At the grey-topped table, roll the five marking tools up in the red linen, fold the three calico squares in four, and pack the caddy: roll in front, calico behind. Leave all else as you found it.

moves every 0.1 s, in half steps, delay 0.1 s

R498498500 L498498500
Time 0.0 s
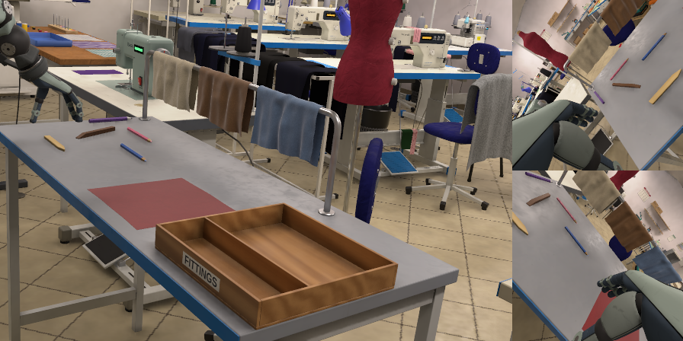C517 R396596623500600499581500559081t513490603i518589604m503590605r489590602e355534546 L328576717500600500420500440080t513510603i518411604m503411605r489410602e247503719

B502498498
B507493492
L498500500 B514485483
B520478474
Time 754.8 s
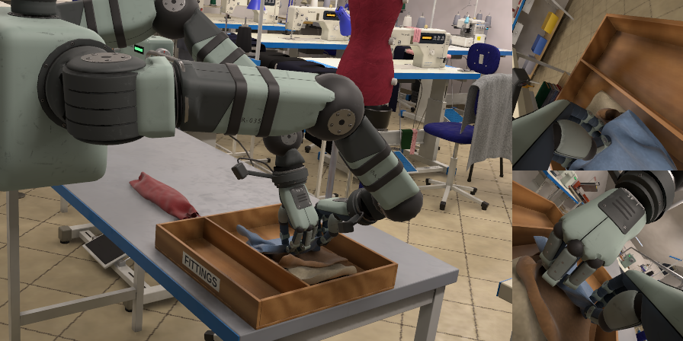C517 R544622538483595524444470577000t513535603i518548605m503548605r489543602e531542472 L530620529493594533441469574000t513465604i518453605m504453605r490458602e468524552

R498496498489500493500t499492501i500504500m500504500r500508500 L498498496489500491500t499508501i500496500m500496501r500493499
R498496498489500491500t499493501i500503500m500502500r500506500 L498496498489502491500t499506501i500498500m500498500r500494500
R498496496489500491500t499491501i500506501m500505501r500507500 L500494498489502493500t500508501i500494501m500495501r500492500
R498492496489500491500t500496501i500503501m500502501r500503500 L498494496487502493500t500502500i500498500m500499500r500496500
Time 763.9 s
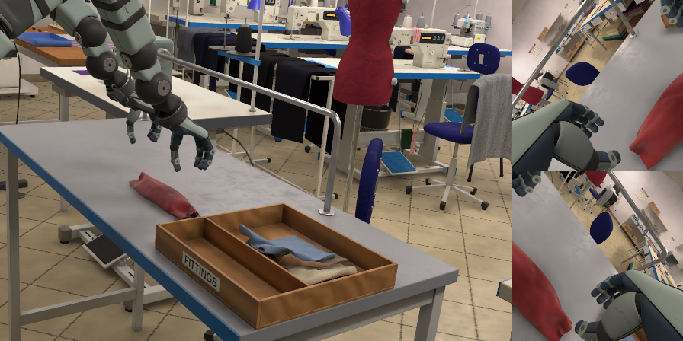C517 R477605584502600501578497562038t512514604i518565605m503565605r489565602e435498534 L446603630503600502417503444039t513487604i518435605m503434606r489434602e375510627

hold
hold
hold
hold
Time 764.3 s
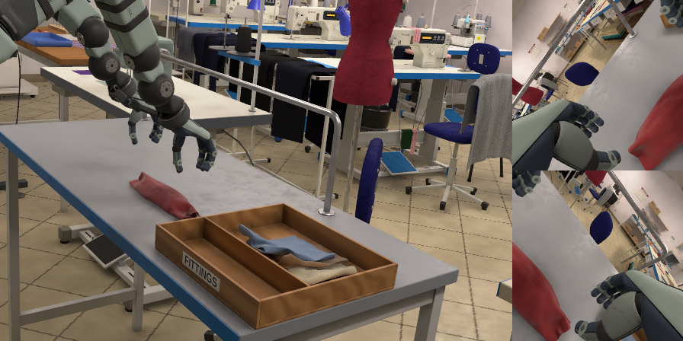C517 R478605583502600501578498562038t512514604i518565605m503565605r489565602e435498534 L447603629502600502417503444039t513487604i518435605m503434606r489434602e375510628

hold
hold
hold
hold
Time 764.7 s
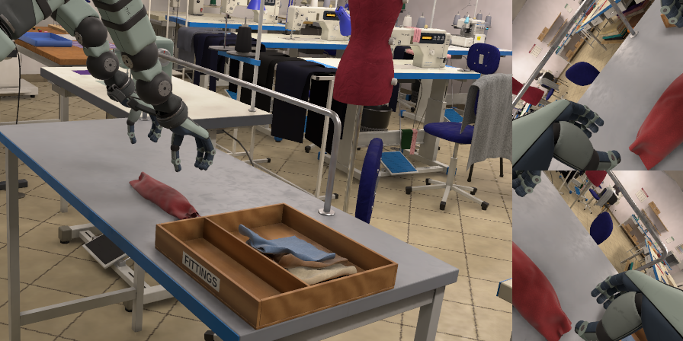C517 R478605584502600501578498562038t512514604i518565605m503565605r489565602e435498534 L447603629502600502417503444039t513487604i518435605m503434606r489434602e375510628

R498504498t500499500i500501500m500501500r500501500 L498504498
R498510498t500498500i500502500m500502500r500502500 L496510498t500501500i500499500m500499500r500499500
R498516498 L498516498
R498520498 L498522496t500502500
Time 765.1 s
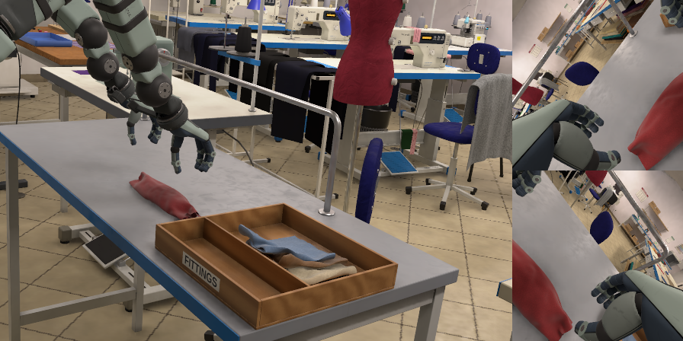C517 R477607584502600501578498562041t512513604i518566605m503566605r489566602e436500535 L447604629502600502417503444040t513487604i518434605m503434606r489434602e376511628

R498528498t500498500i500502500m500502500r500502500 L498528496i500499500m500499500r500499500
R498534498500502500500 L498532496i500499500r500499500
R498536496t500497500i500503500m500503500r500503500 L498534496t500502500i500498500m500498500r500498500
R498536496t500499500i500501500m500501500r500501500 L498536496498500500500t500501500
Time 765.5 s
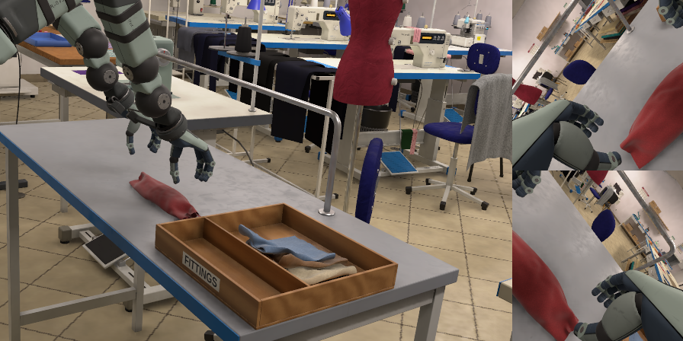C517 R477613583502600501579498562044t512511604i518568605m503568605r489568602e438505537 L447611628502600502417503444043t513488604i518433605m503433606r489433602e378516628

R498536496t500497500i500503500m500502500r500503500 L496536496t500502500i500498500r500498500
R500534498 L496536496t500501500
R498534498 L498534498
R498534498 L498534498
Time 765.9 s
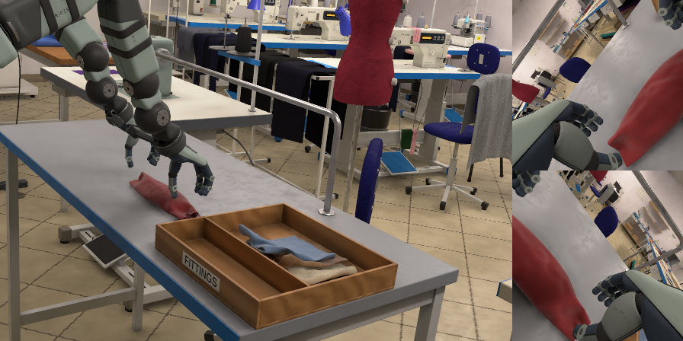C517 R477621583502600501579498562049t512508604i518570605m503570605r489571602e441511540 L447619628502600501417502444046t512490604i518431605m503432605r489431602e381521628

R498532498 L498532498
R498528498 L498528498
R498520498 L498522498
R498516498 L498516498
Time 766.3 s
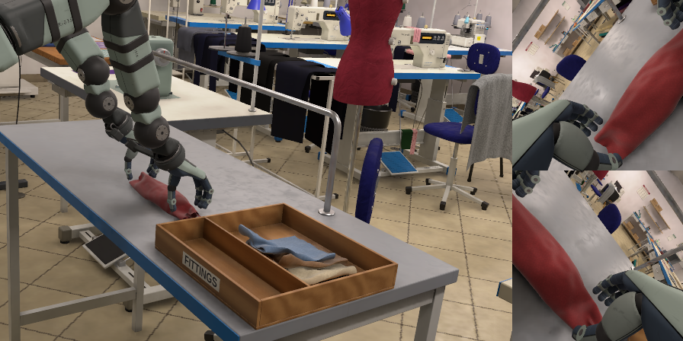C517 R477628583502600501578498562050t512508604i518571605m503570605r489571602e442516541 L447626628502600501417502444046t512490604i518431605m503432605r489431602e383526628

R498512498 L498512498
R498508498 L498508498
L498504498
hold
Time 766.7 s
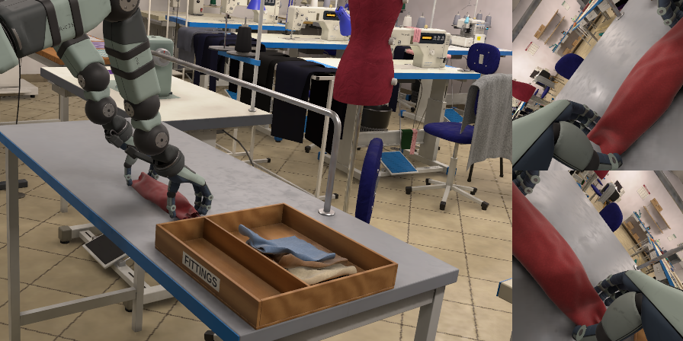C517 R477630583502600501578498562050t512508604i518571605m503570605r489571602e443518542 L447629628502600502417503444046t512490604i518431605m503432605r489431602e383527628

hold
R498500498
hold
R500502500 L498502498
R500504500 L498506498
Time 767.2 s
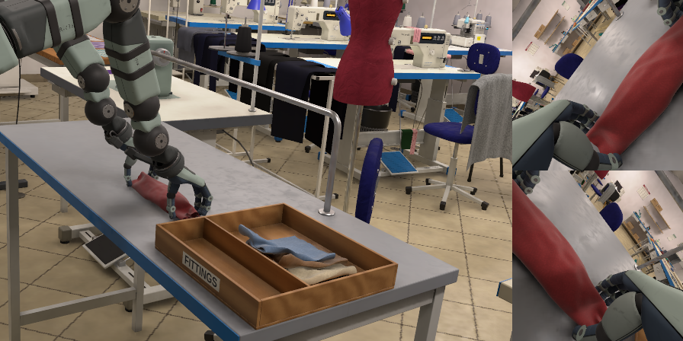C517 R477631583502600501578498562050t512508604i518571605m503570605r489571602e443518542 L447629628502600501417503444046t512490604i518431605m503432605r489431602e383527628

R498506498 L498508498
R498508498 L498508500
R498506498t501500500
R498504498t501502500i500498500m500499500r500498500 L498506500t501499500r500502500
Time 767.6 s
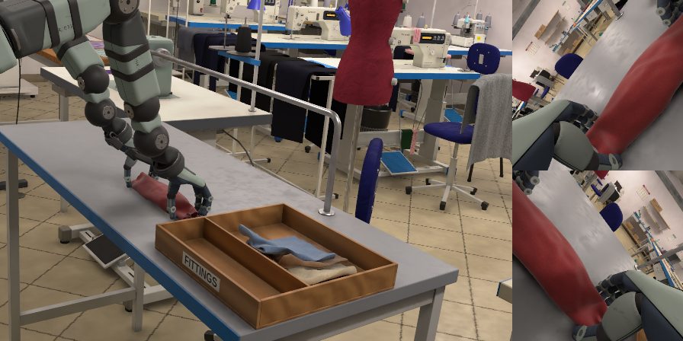C517 R477631583502600501578498562050t512508604i518571605m503570605r489571602e443519542 L447629628502600501417503444047t512491604i518431605m503432605r489431602e384528628

Lt501498500i500501500m500501500r500501500
R498502498t501503501m500498500 L498504498i500502500m500502500r500502500
Rt501505500r500496500 Lt501495500m500501500r500504500
Rt501510500i500496500m500498500r500494500 L498502498t501490500i500505500m500503500r500505500
Rt501516498i499493499m500497499 Lt501484498i500507499m500504499r500505500
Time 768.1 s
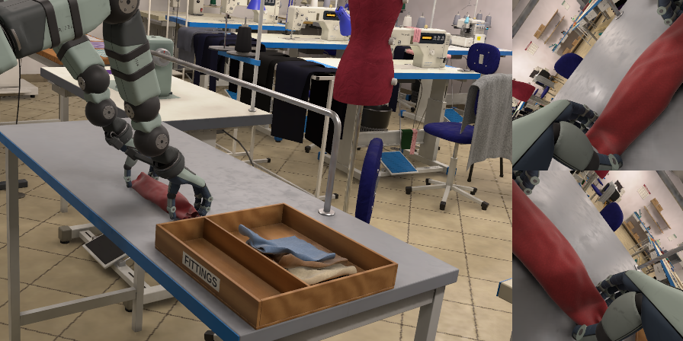C517 R477631583502600501578498562048t512509604i518569605m503568605r489568602e443519542 L447629628502600501417502444045t512491604i518433605m503433605r489434602e384528628

Rt501517498i499492499m501496499 L498502500t501484498i500508499m500505499r500504500
R500500500t501514498i500493499m500495499r500496500 Lt501486498i500507499m500505499r500504500
R498500498t500506499m500495500r500495500 Lt500495500m500504500r500505500
Rt500500501r500494500 L496502498t500500501i500502500m500503500r500505500
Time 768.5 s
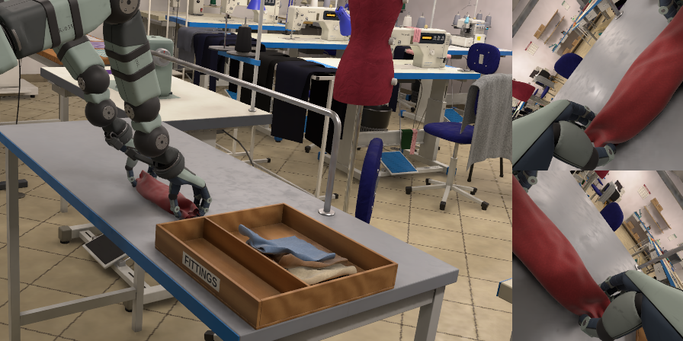C517 R477631583502600501578498562025t514525603i517560604m503564604r489563602e443519542 L447630628502600501417503444022t513474603i518441604m503438604r489439602e384528628

R498500498m500497500r500495500 Lm500503500r500505500
Rt499497501r500496500 Lt499504501r500504500
Rt499497501i500500501r500497500 L498502498i500500501r500503500
R498502498m500499501 Lm500501501r500502500
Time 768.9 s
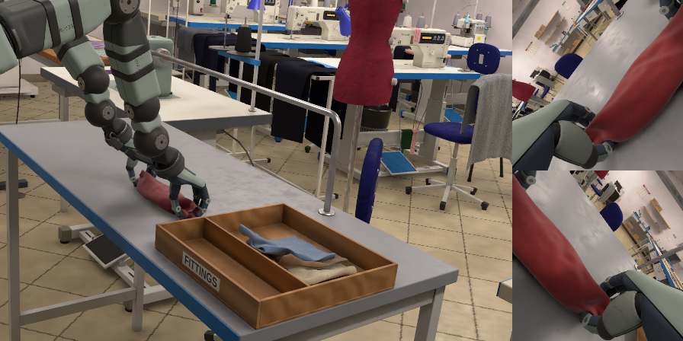C517 R477631583502600501578498562022t513525603i518559604m503560604r489557602e443519542 L447630628502600502417503444019t513473603i518442604m503441604r489445602e384528628

Rt499496501 Lt499505501
Ri500499500m500499501r500498500 L496504498m500501500r500502500
Rt500497501m500499500 Lt500503501m500501500
Rt500495501i500501500m500501500r500501500 Lt500504501i500498500m500499500r500498500
Rt500492501i500504500m500503500r500507500 Lt500507501i500496500m500497500r500493500
Rt499490501i500506500m500505500r500510500 L496502498t500509501i500494500m500495500r500489500
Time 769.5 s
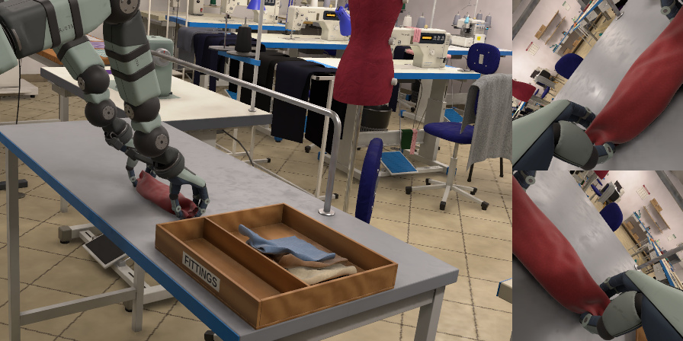C517 R477631583502600501578497562023t513524604i518559605m503560605r489555602e443519542 L447630628503600502417503444021t513475603i518442605m503442605r489446602e384528628

Rt499489501r500509500 Lt500510501m500495500
Rt499489501m500503500 Lt499510501
R496502498t499489501 Lt499509501
Rt500490500 Lt499509501
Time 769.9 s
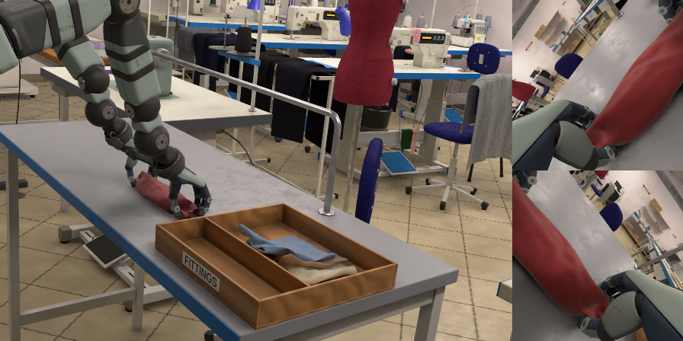C517 R477631583502600501578497562035t513517604i518565605m503564605r489565603e443518542 L447629628502600501417503444032t513481604i518437605m503436605r489436602e384528628

Rt500493500i500499500m500499500r500499500 Lt499507501i500501500m500502500r500501500
hold
Rt500500501m500498500r500498500 Lt500501500m500501500r500502500
Rt500502500m500499500r500497500 Lt500498500r500504500
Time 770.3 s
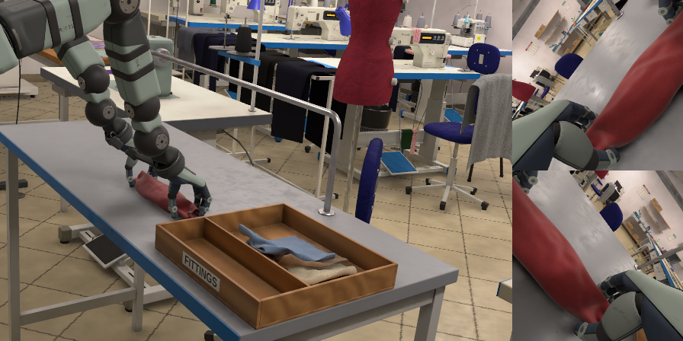C517 R477631583502600501578498562039t512512604i518564605m503564605r489564603e443518542 L447629628502600501417503444034t512485605i518438605m503438605r489437602e384528628

Rt501507500i500497500m500498500r500495500 Lt501493499i500503500m500501500r500505500
R498502498t501513498i500494499m500497499r500495500 Lt501488498i500506499m500503499
Rt501516497i500492499m500496499 Lt501485497i500508499m500504499r500503500
Rt501515497i500493499m500495499r500497500 L500502500t501487497m500504499r500502500
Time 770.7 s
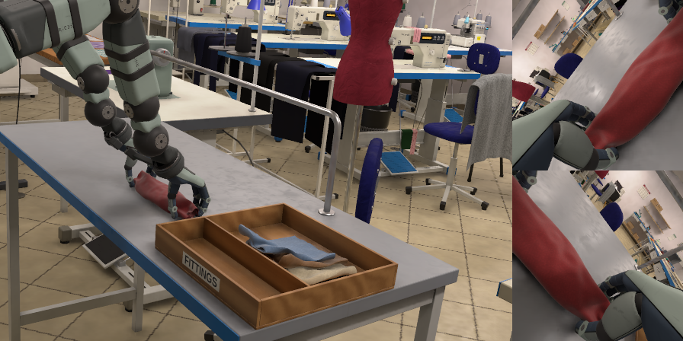C517 R477631583502600501578498562029t513519604i518560605m503561605r489559603e443519542 L446629628502600501417502444025t513478604i518441605m503439605r489442602e384528628

Rt499496501i500502501m500500501r500502500 Lt499505502i500498501m500500501r500498500
Rt500497502i500501501m500500501r500499500 Lt499505502i500499501r500501500
Rt500501500i500499500m500499500r500496500 L496502498t500501501i500501500m500501500r500504500
R498502498t500503500
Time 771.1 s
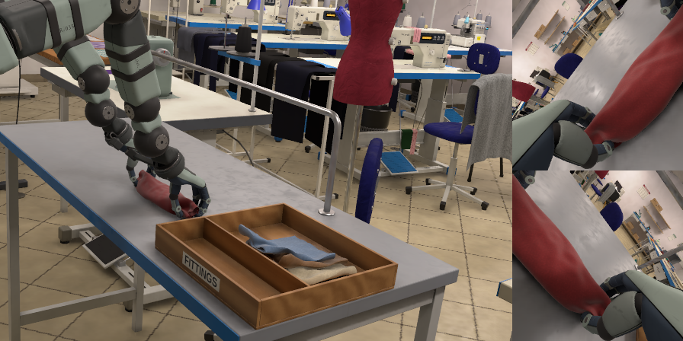C517 R477631583502600501578498562022t513524604i518558605m503559605r489558603e443518542 L447629628502600502417503444020t513474604i518443605m503441605r489442602e384528628

Rt500502500r500495500 Lt500499500m500502500r500504500
Rt500499500i500500501m500499500 L500502500t500501500
Rt500498500
Ri500501500r500501500 Lt500502501i500499501r500499500
